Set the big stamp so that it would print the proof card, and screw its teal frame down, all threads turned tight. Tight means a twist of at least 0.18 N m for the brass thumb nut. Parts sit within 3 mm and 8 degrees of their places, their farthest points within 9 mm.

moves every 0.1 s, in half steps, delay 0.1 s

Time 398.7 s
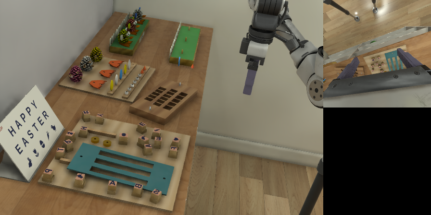C529 R580633542500600501473501404110e599597627

hold
B503497501
B510491505
B520483510
B529475515
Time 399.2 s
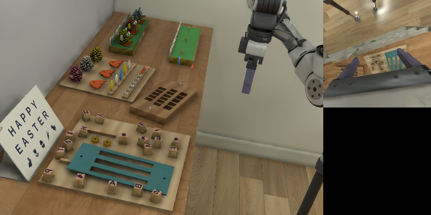C529 R578633543500600501474501403110e598597628

B535469519
B539465521
B541464521
B539466520
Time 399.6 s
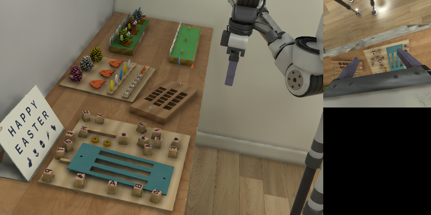C529 R566633554500600501480501402110e582597639

B535470518
B528475514
B519482510
B510491505
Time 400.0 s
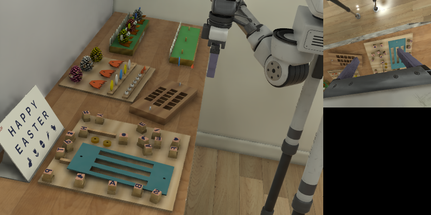C529 R555633564501600501484501401110e566597649

hold
hold
hold
hold
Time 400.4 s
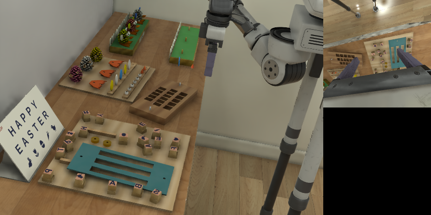C529 R554633564500600501485501401110e563597651

hold
hold
R500500498
R494504491
R488510480
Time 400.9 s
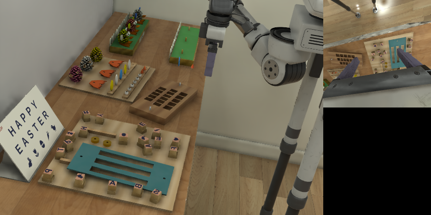C529 R554633564500600501485501401110e563597651

R475520460
R466528444
R456536428
R448540419e425518428
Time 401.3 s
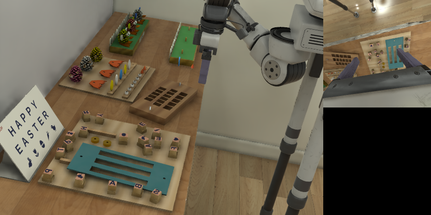C529 R549637556501600501485501401110e556596644

R451540423e428530429
R459534433
R472522453
R484512471
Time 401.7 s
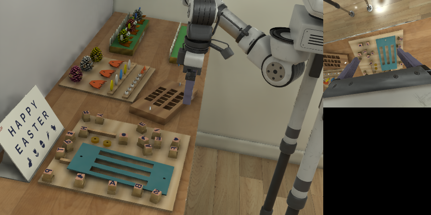C529 R539645540501600501485501401110e543599629

R493506487
hold
hold
hold
hold
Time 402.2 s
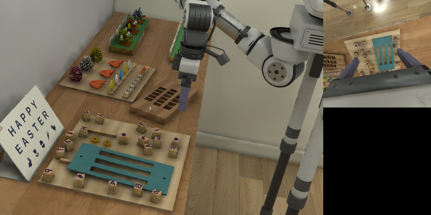C529 R537647536500600501485501401110e541599626

R495510505498508500460
R490522512498516500460
R482540522500530500460
R474556532500544500500
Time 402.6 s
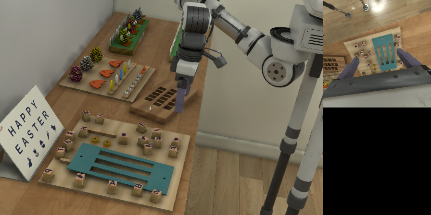C529 R535650538500600500477500403110e541600628

R469572539500554500500
R464580544500560500460
R463584547500564500460
R463584547500564500460
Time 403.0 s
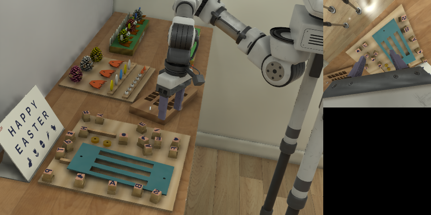C529 R528666547500600500439500421070e544603635

R465582546500564502500
R465582546498562502500
R468576542498556500500
R473568534500546500500
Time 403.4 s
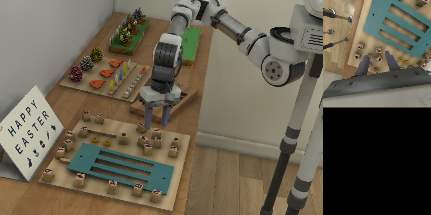C529 R521684557500600499409500458039e547609641

R484552520500528500500
R493534508500510502500
R498516502500502502500
R500506500
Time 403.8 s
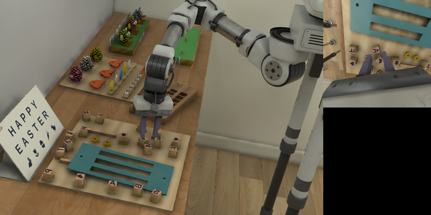C529 R518694561500600500403499475030e547613644

hold
hold
hold
R502508498
R503522497500500498500
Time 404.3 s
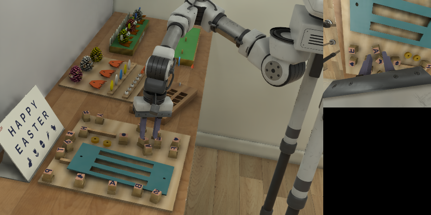C529 R518695561499600500403499475030e547614643

R505538497500498498500
R503546497
R502540500
R500528500
